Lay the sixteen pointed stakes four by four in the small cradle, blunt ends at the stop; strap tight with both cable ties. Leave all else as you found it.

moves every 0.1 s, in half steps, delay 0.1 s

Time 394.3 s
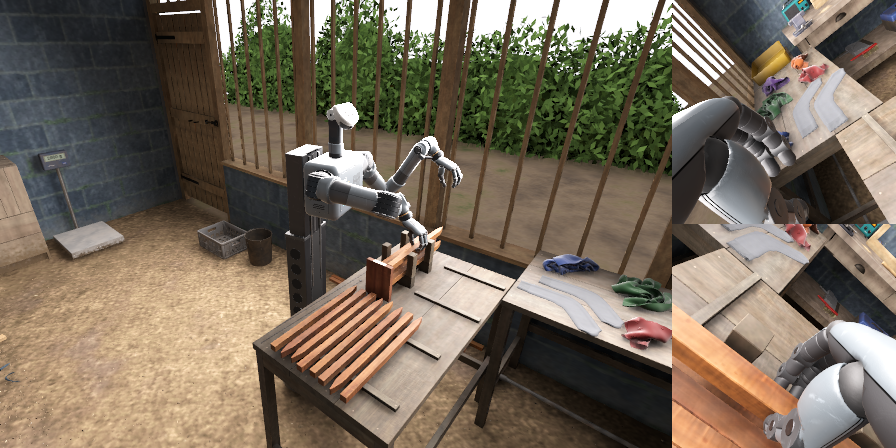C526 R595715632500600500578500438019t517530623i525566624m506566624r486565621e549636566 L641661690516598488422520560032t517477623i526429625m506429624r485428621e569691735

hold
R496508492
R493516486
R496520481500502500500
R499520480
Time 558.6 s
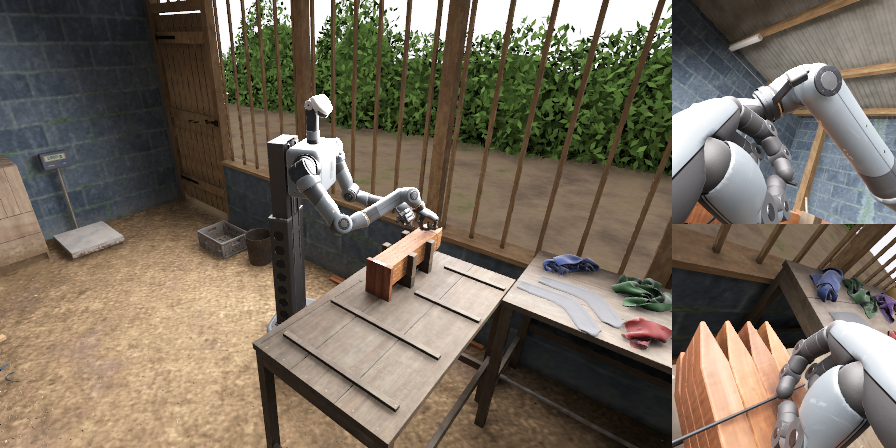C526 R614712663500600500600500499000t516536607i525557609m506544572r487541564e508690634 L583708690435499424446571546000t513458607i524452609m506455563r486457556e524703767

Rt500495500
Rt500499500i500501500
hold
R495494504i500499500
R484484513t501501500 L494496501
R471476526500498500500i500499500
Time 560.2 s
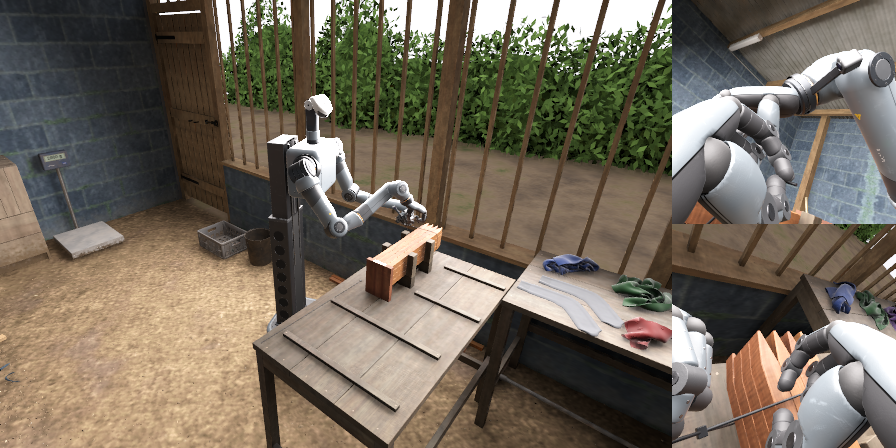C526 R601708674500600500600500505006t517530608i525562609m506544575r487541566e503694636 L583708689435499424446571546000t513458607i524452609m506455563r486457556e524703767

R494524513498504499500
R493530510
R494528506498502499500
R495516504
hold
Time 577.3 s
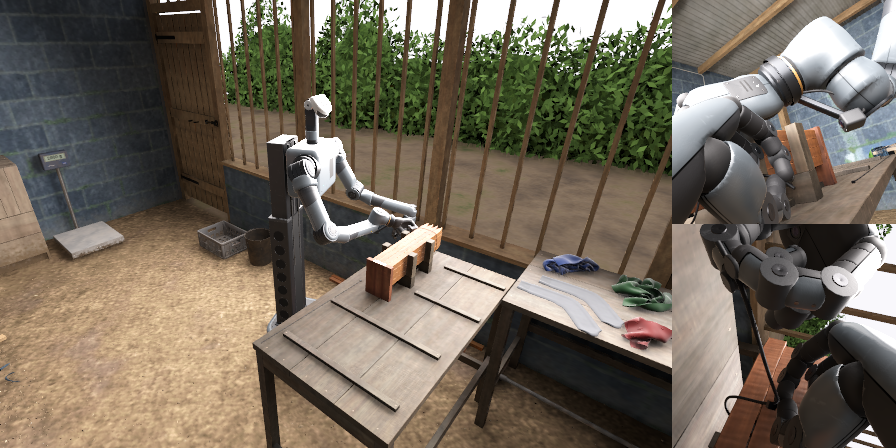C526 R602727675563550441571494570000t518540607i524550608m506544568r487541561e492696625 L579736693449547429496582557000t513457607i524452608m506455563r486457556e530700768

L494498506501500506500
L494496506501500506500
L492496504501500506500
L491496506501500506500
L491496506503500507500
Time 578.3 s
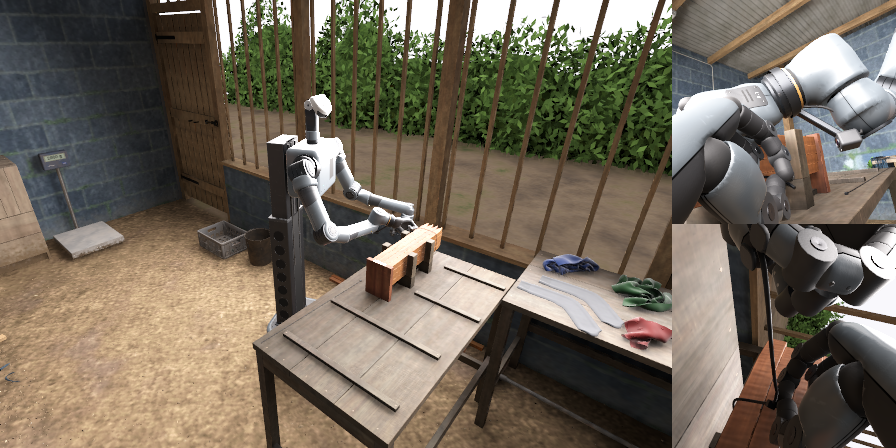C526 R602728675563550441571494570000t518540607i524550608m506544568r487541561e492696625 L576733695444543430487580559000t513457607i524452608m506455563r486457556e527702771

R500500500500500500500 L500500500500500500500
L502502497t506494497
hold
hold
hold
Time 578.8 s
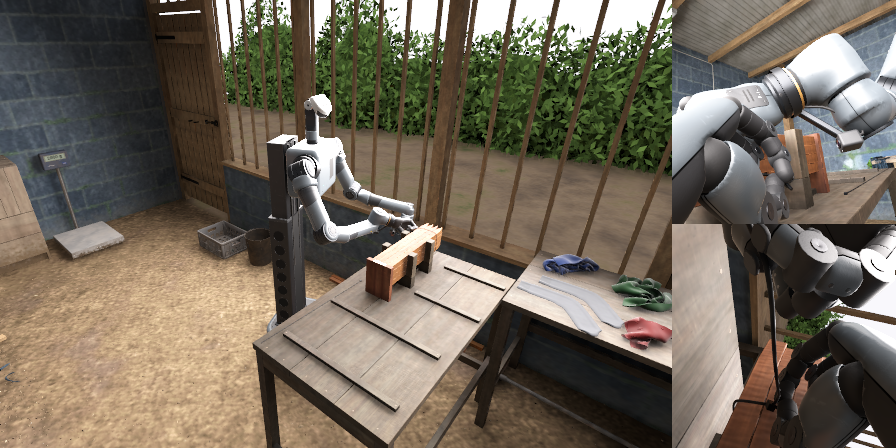C526 R602728675563550441571494570000t517540607i524550608m506544568r487541561e492696625 L576733695443543430487579559000t512456606i524453608m506455563r486457556e527702771

hold
L497502501t506493497i499508495
L495504504t507489494i499511492
L492504504t507488493i499512491
R499498497 L491502506t507487493
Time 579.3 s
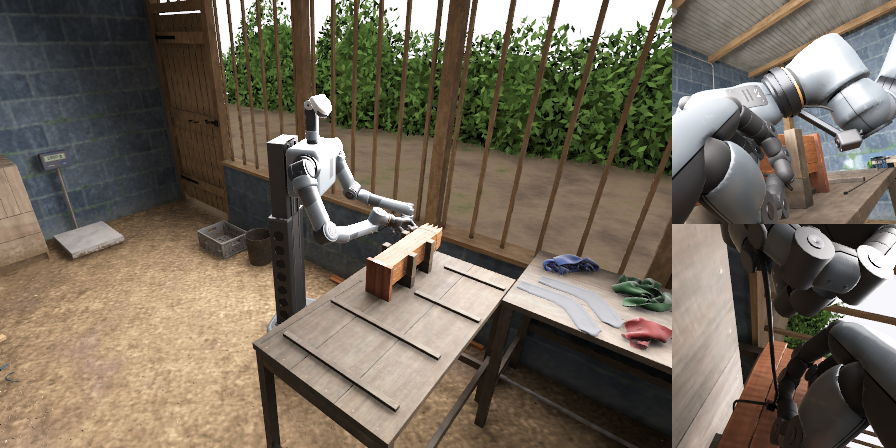C526 R602728675563550441571494571000t517540607i524550608m506544568r487541561e492696625 L576733695443543430487579559000t512456607i524453608m506455563r486457556e526702771

L491502506
L491500506i499506495
Rt501504498i500496497 L495498504
Rt501505498i500495497m500500499r500500499 L496500502
Rm500500498r500501498 L496502502t504507503i501491505m500501501r500500501
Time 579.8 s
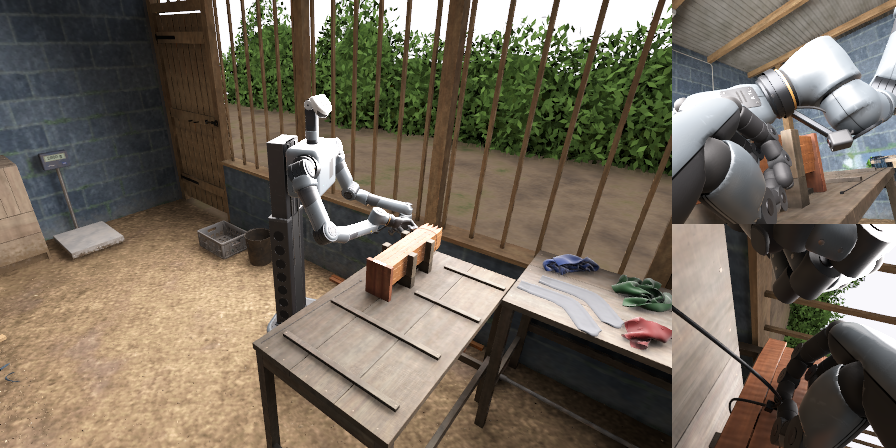C526 R602727675563550441571494570000t517540607i524550608m506544568r487541561e492696625 L574733697443543430487579559000t514451605i523459604m506455563r486457556e524703772

R500500500t501506498i499494497 L496500502m500501505r500501505
Rt502507497i500494496m500501498r500501498 L498498503m500501508r500502507
Ri500493496m500501498r500500498 L498500503m500501508r500502507
Rt502507496m500501498r500500498 L496500502t503505502i500493504m500500506r500501505
Rm500500498 L496500502r500500503
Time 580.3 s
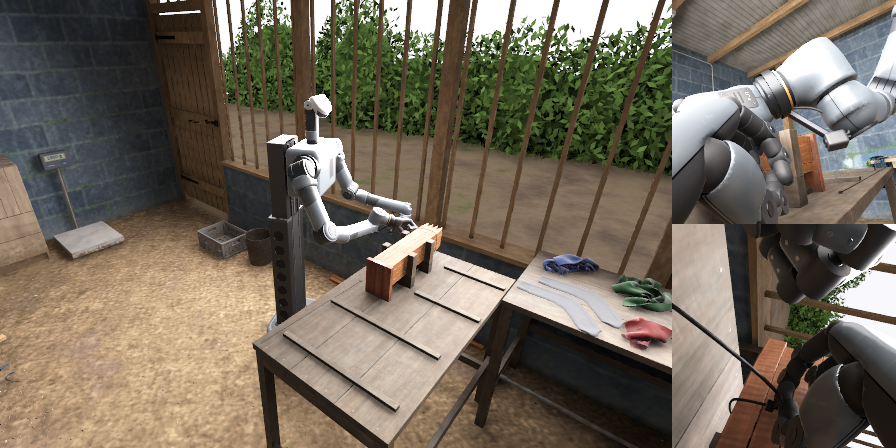C526 R602727675563550441571494570000t517541607i524549608m506545565r487542558e492696625 L573734697443543430487579559000t513453606i524456606m506456572r487460564e523703773

Rr500501499 L495500504t503506502i501492504m500500502r500500502
Rt502507497 L495500504t502506502
L496500502t502507502m500500501r500500501
L498500503i501492504
L498500503t502507502i501491504
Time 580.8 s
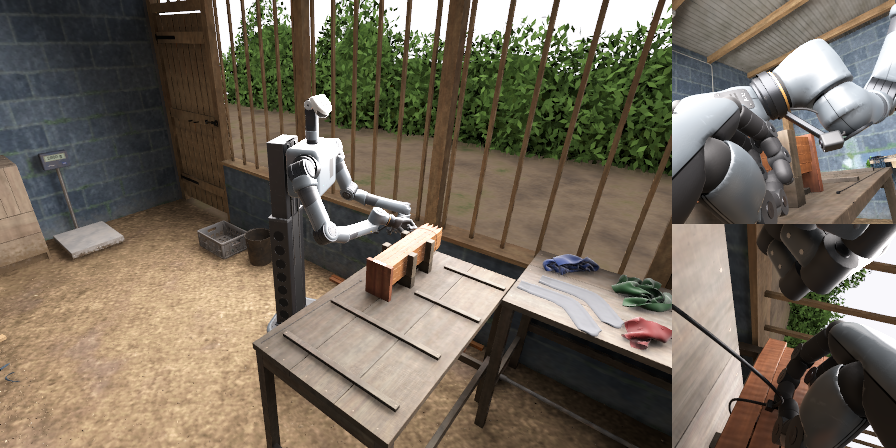C526 R602727675563550441571494570000t516541607i524549608m506545564r486543557e492696625 L572734698444543430487579559000t513454605i524455606m506456574r487460566e522703774

L496500502t501507502
L496500502t501508502i501491504
Li501491504
Lt501500499i500499499m500500499r500500499
Lt502492496i500507495m500500497r500500497
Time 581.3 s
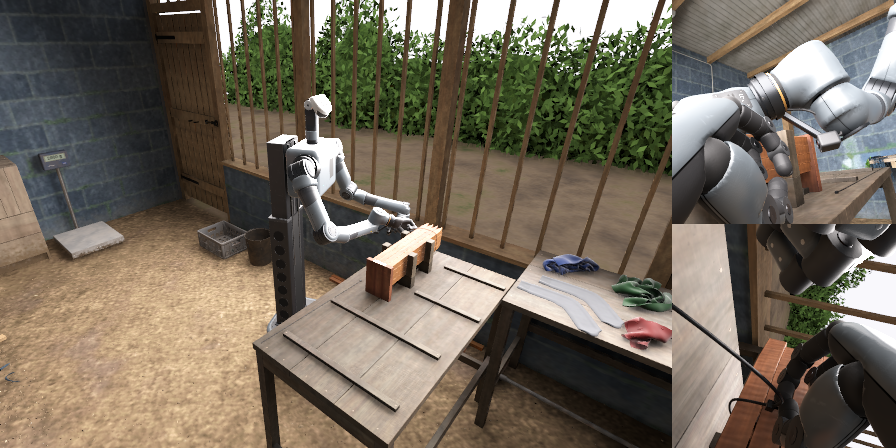C526 R602727675563550441571494570000t516541607i524549608m506545564r486543557e492696625 L572734699444543430487579559000t514461607i525446609m506456575r487460566e521703774

Lt503486493i499513492
Lm500500497r500500497
Lm500500497r500500497
Lt503495497i500505497m500500497r500500497
Lt502500500i500500501m500500497r500500497
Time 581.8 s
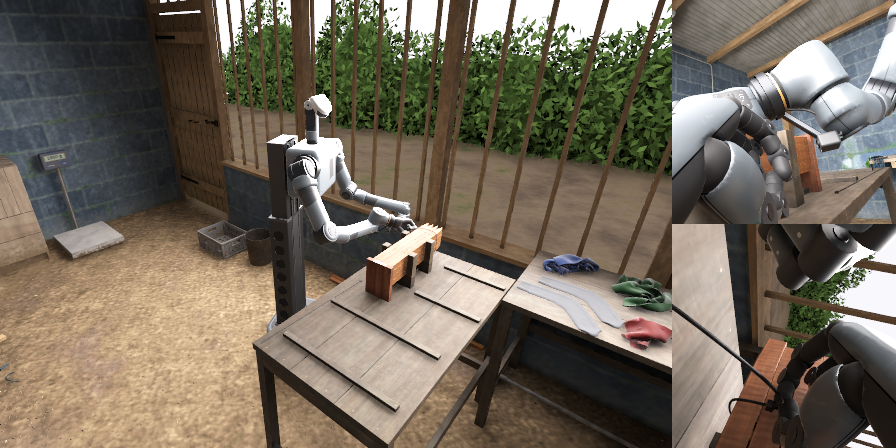C526 R602727675563550441571494570000t516541607i524549608m506545564r486543557e492696625 L572734699443543430487579559000t513455604i524452606m506456570r487460562e521703774

Lt501504502i500496502m500500497r500500497
Lm500500497
Lr500499499
Lt501500500m500500501r500499501
Lt501495497i499505497
Lt502490494i499510494m500500501
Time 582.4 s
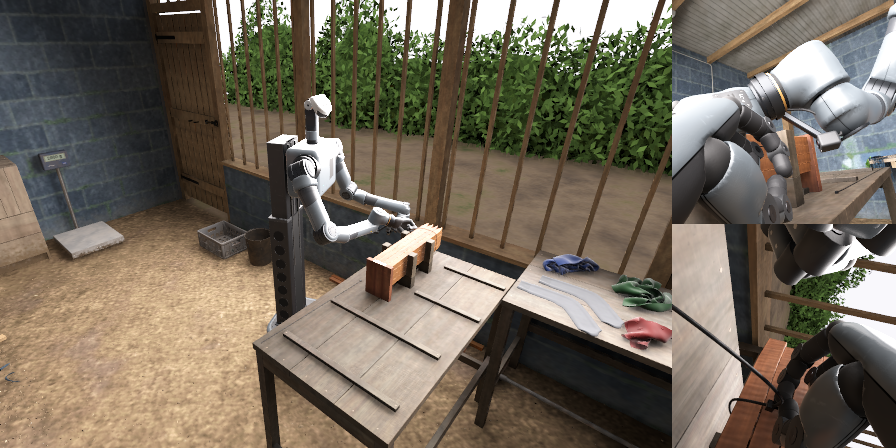C526 R602727675563550441571494570000t516541607i524549608m506545564r486543557e492696625 L572734699443543430487579559000t514459606i524448608m506456567r487459559e521703774

Lt502490494i499510494m500499498r500499498
Lt502496498i500503498m500500497
Lt501502501i500498501m500500497r500499497
Lt501504502i500496502m500500497r500499498
Lm500500501r500500501
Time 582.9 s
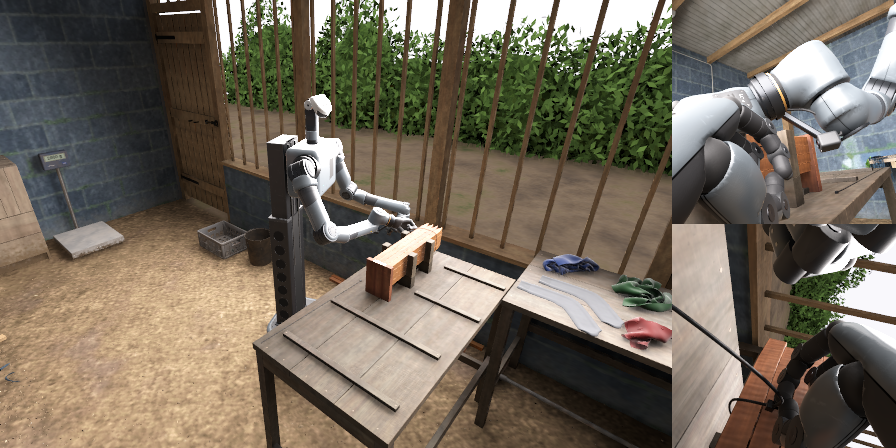C526 R602727675563550441571494570000t516541607i524549608m506545564r486543557e492696625 L572734699443543430487579559000t514457605i524449607m506456564r486457557e521703774

Lm500500503r500501503
Lt501498499i500502499m500500504
Lt502492496i499508495m500500502
Lt503488494i499511493m500500499r500500499
Lt502492497i499507496m500500497r500499497
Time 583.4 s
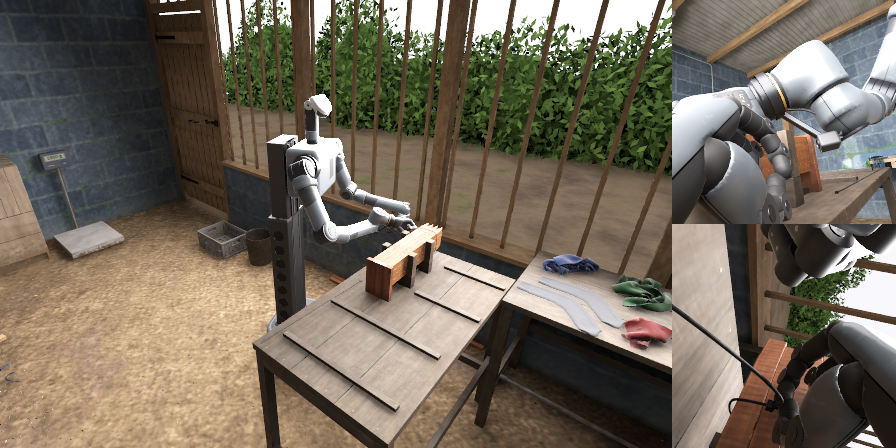C526 R602727675563550441571494570000t516541607i524549608m506545564r486543557e492696625 L572734699443543430487579559000t514457604i524450606m506456567r487458560e521703774

Lt501499500i500501500
Lt501504502i500497502m500500497r500499498
Lm500500499r500500501
Li500498501m500500502r500501502
Lm500500504r500501503
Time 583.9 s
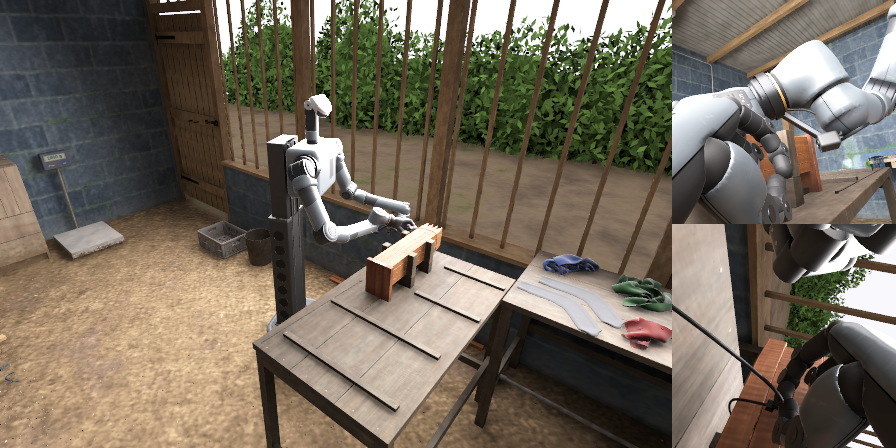C526 R602727675563550441571494570000t516541607i524549608m506545564r486543557e492696625 L572734699443543430487579559000t514459606i524448608m506456564r486457557e521703774

Lt501496498i500503498m500500504r500501503
Lt502491495i500508494m500500502r500500501
Lt502489494i499510493m500500499r500500499
Lt502494497i500505496m500500497r500499497
Lt501500500i500500501
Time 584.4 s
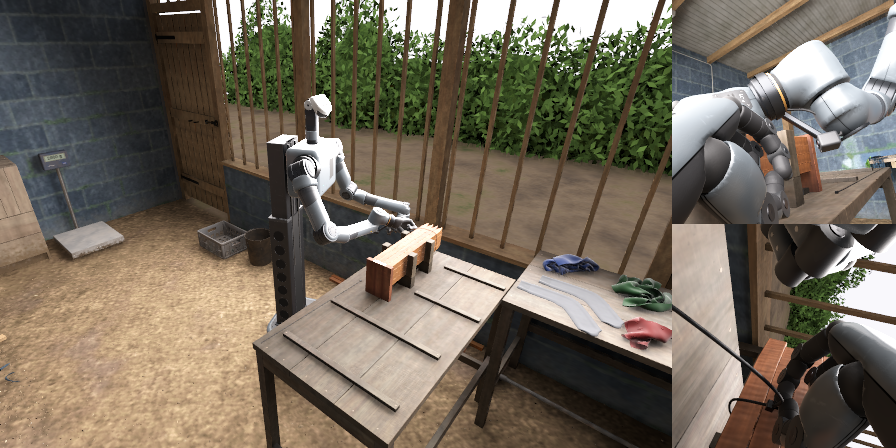C526 R602727675563550441571494570000t516541607i524549609m506545564r486543557e492696625 L572734699443543430487579559000t514455604i524451606m506456567r487458559e521703774

Lt500504502i500497502m500500497r500499498
Lt500504502i500497502m500500499r500501500
Lm500500502r500501502
Lt501500500i500501499m500500504r500501503
Lt502493497i499507496
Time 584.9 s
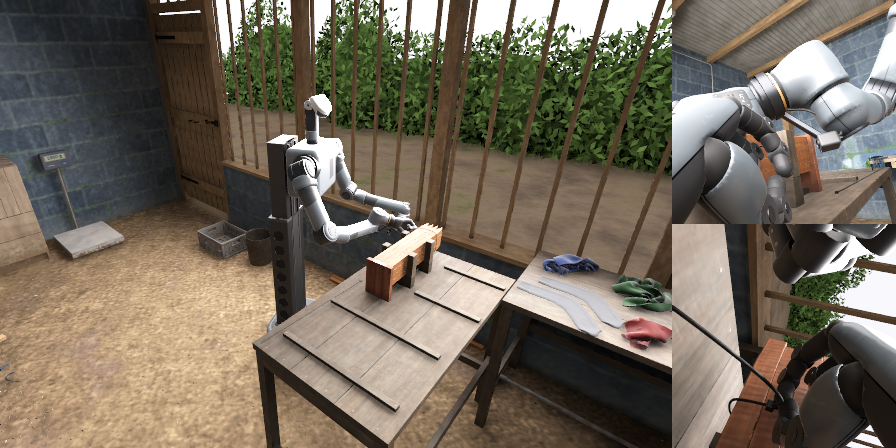C526 R602727675563550441571494570000t516541607i524549608m506545564r486543557e492696625 L572734699443543430487579559000t514459606i524447608m506456565r487458558e521703774

Lt503488494i499512493m500500501r500500501
Lt503490495i499509494m500500497r500499498
Lt502496499i500503499
Lt502502501i500498501m500500497r500499497
Lt501503502i500497502m500499498
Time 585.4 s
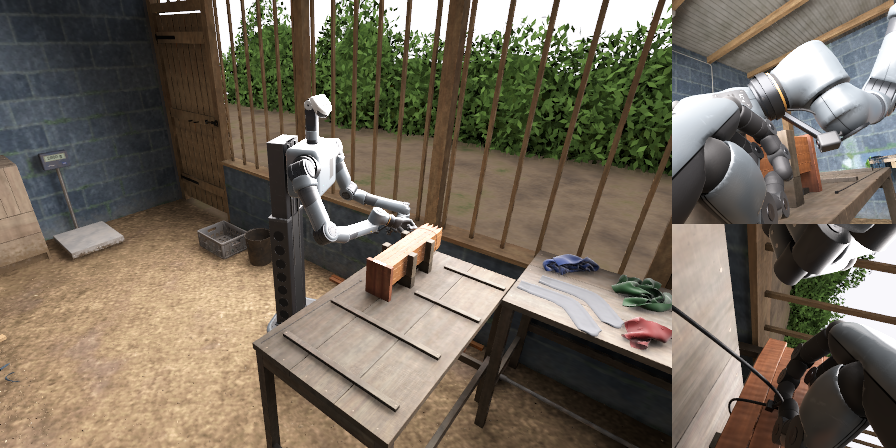C526 R602727675563550441571494570000t516541607i524549609m506545564r486543557e492696625 L572734699443543430487579559000t514456605i524451607m506456565r486457558e521703774

Lt501503501i500498501m500500501r500501501
Lm500500503r500501503
Lm500501504
Lt502496498i500504498m500500503r500501503
Lt502490495i499508494m500500501r500500501
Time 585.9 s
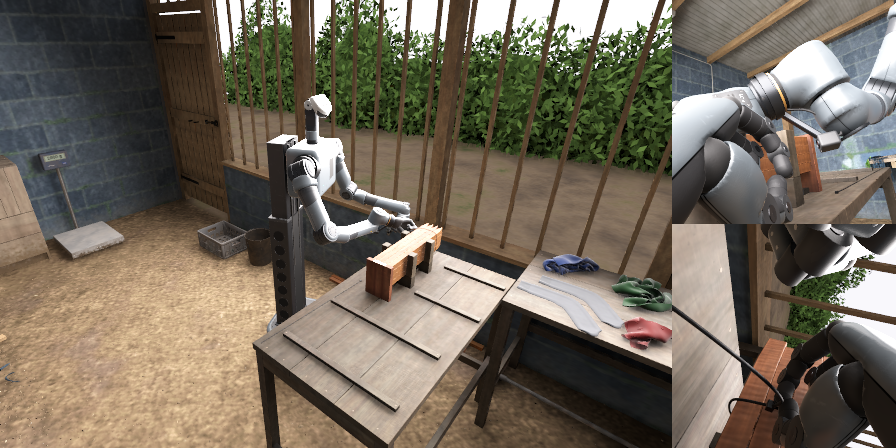C526 R602727675563550441571494570000t516541607i524549609m506545564r486543557e492696625 L572734699443543430487579559000t514459606i524448608m506456567r487458559e521703774

R496492502t502506497i500495496 L495490504t502493496i500506495m500500501
R489476509t501498499i500503499m500499504r500498504 L489472509t501502499i500497499m500500503r500501502
R479452510t501491501i501512500m500500506r500500506 L482452517t499513502i501487502m500500506r500501505
R472430503t501488502i502514501m500498508r500498508 L473430523t499516503i502484503m500500506r500501505
R470416492501502498500t500490501m500499507r500498507 L473418525508500496500t501513503i501489503r500500504
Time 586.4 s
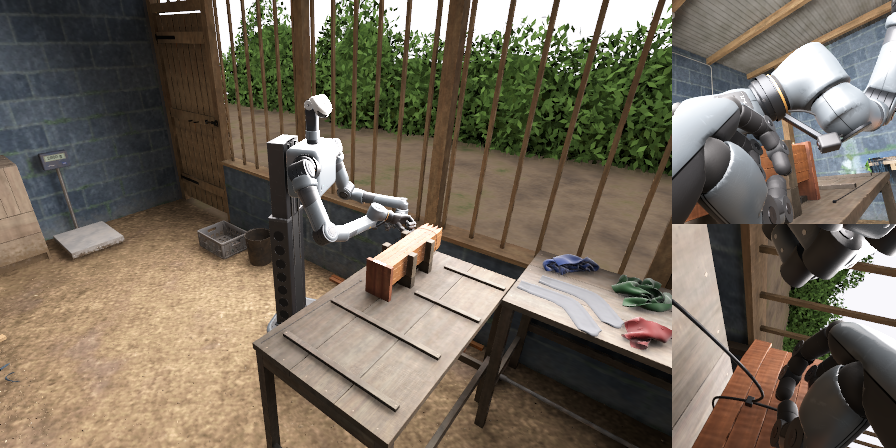C526 R599720676563551441571494571000t517536607i525556608m506544568r487542561e491696624 L569726701444544430487579560000t514463605i525443607m506456572r487460564e517704777

R470408477504504498500m500500505r500499504e493486471 L483414525521498487500t502506501m500500502
R472422469513512499500m500501503r500500502 L498424518529496481500t502501500
R476450467525524495500 L511442509536494476500t501499500i500501500
R478472471533532493500 L518456505538494472500t501499500
R479482474536534493500 L518460505539494474500i500502499
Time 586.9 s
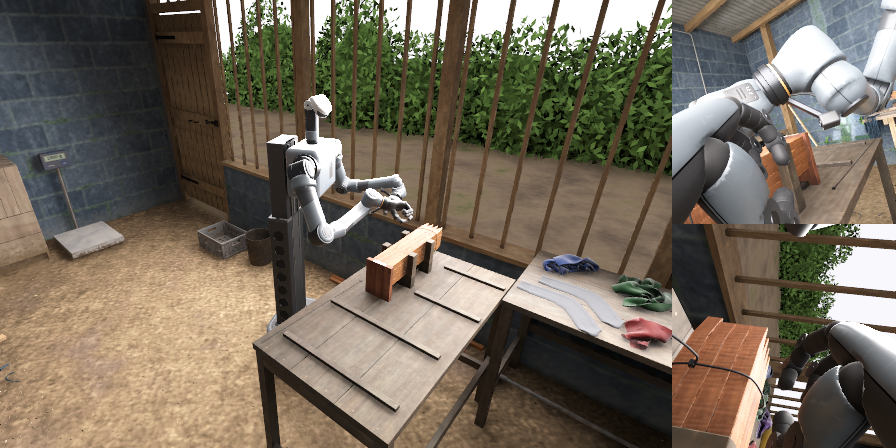C526 R591702670557557441578483560009t517529608i526564609m506544575r487541567e487695619 L568707707456568442497563577009t516471607i526436610m506456575r487459566e512701791

R481486475533534493500 L518462505539494474500t501499500
R481488475533534493500 L519464503541492472500
R479486474534532492500 L519464503541492472500
R480486472534532492500 L519462503541494472500t501499500i500501500
R480488472536534493500e481516528 L518466502539494474500
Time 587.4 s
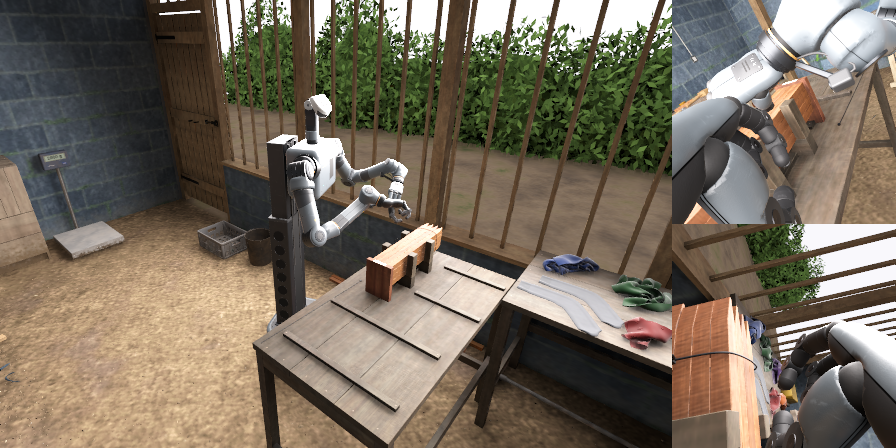C526 R585698663544573447590463524009t517529608i526564609m506544575r487541567e479701627 L574698709480594472503529596007t517470607i525437609m506456575r487459566e523692800

R479488474535534495500 L518470502536494476500
R479486474535532495500 L515474503531496480500
R480486472534532492500 L511480502523498484500
R478488471534534492500 L506488502514498490500
R477488473535534495500
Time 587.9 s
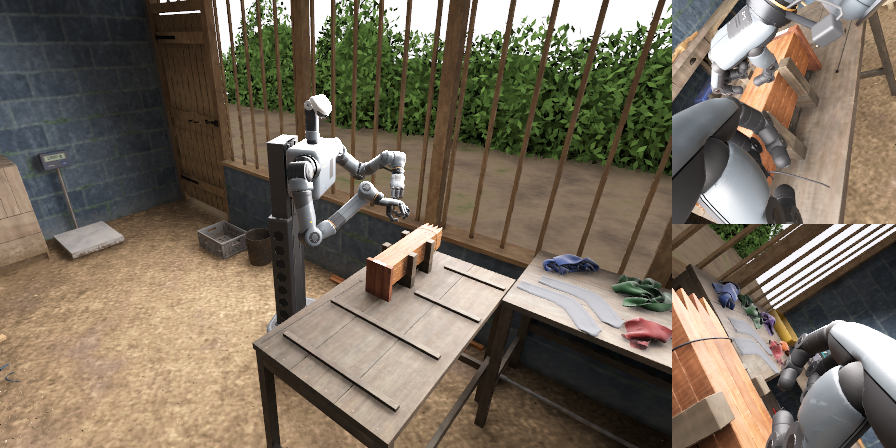C526 R579695655535586463588456481009t517529608i526564609m506544575r487541567e473706636 L579691711499600499502501600006t517470607i525438609m506456575r487459566e537682801

R477486473535532495500e494506523
R478488471533532493500e501500503
R480488472533532493500e500500507
R482490473531530494500e502500504 L499500497
R483492479525524495500e503498495
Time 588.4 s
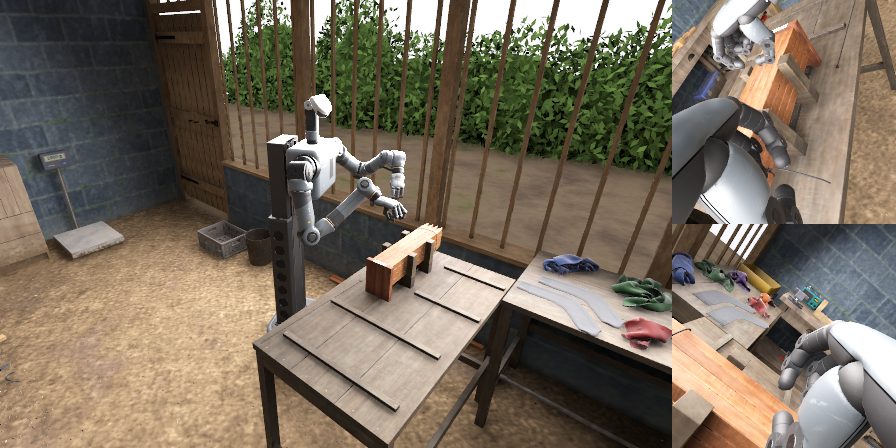C526 R573692649532593483573464442009t517529608i526564609m506544575r487541567e471707641 L579691711500600501501499600006t517470607i525438609m506456575r487459566e538681801

R488494485519518496500e502500501
R492494490511512498500
hold
hold
hold
B500500502
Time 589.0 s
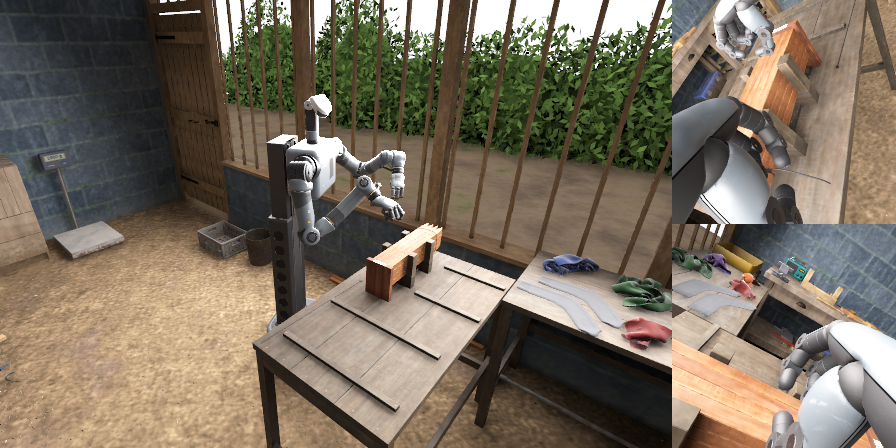C526 R571691646533594490565470430009t517529608i526564609m506544575r487541567e472707642 L579691711500600500501500600006t517470607i525438609m506456575r487459566e538681801

B500500508
B500500516
B500500526
R501500503 L501500503 B500500535
B500500542
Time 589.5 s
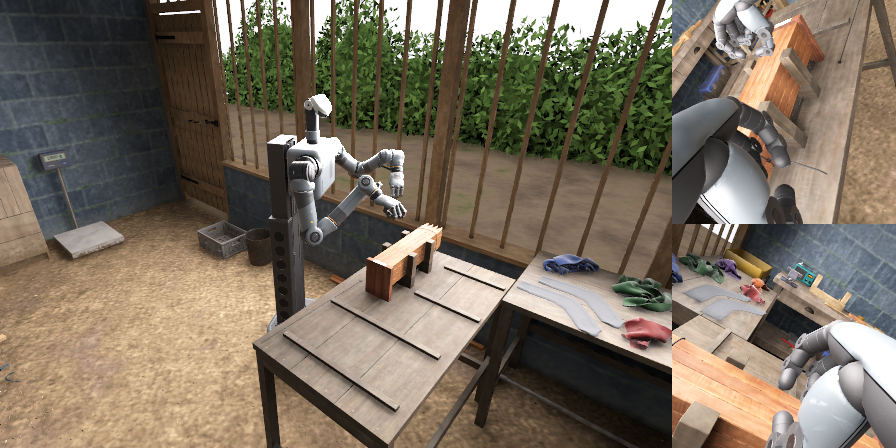C526 R574691652533594492569470434009t517529608i526564609m506544575r487541567e475707642 L579691717500600501496499600006t517470607i525438609m506456575r487459566e534681804

R501500503 B500500549
L499500502 B500500555
B500500561
L499498502 B500500566
B500500571
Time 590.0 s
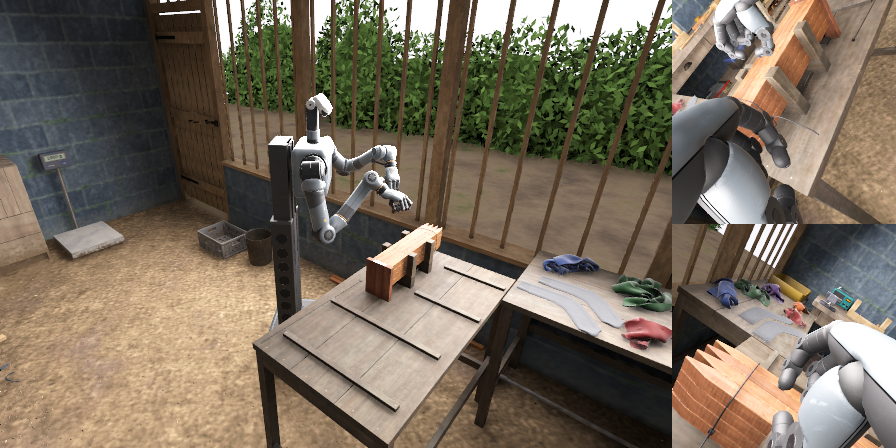C526 R585691676534594498581470449009t517529608i526564609m506544575r487541567e488707646 L576691741500600500476500597006t517470607i525438609m506456575r487459566e515681816

R499500502 B500500576
L499500502 B500500580
B500500582
B500500583
R500498500 B500500583
